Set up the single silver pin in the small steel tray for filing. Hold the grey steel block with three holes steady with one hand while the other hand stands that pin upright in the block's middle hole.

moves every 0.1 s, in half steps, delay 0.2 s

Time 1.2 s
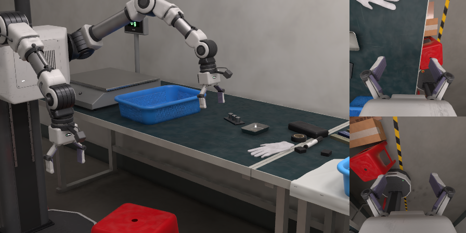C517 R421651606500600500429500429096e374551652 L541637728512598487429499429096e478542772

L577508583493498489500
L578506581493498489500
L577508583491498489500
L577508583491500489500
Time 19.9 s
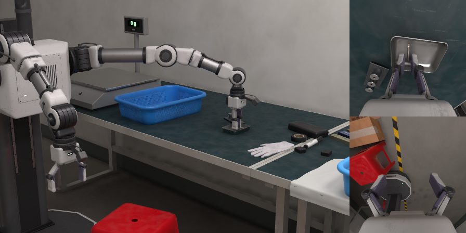C517 R421666606500600500429500429096e374566652 L570674778500600499436500423014e494597791

hold
hold
hold
hold
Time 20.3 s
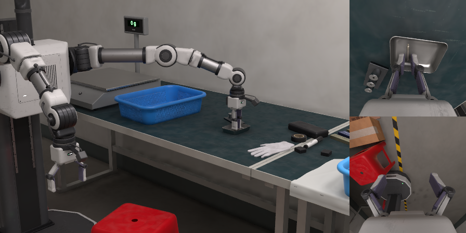C517 R421666606500600500429500429096e374566652 L569674778500600499436500423014e494598791

hold
L495498503500500500486
hold
hold
L494498500
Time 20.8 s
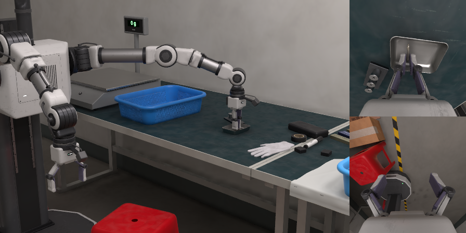C517 R421666606500600500429500429096e374566652 L570675778500600499436500423003e494598791

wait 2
L494496500
L494490500
L494476500
L493460502
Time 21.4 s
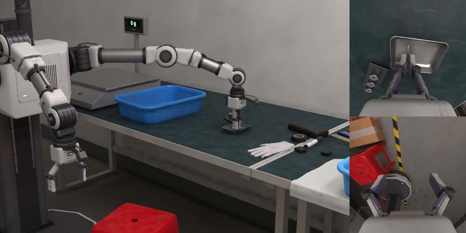C517 R421666606500600500429500429096e374566652 L569675778500600500436500423003e494598791

L493446502
L493440502
L496450501
L496468501
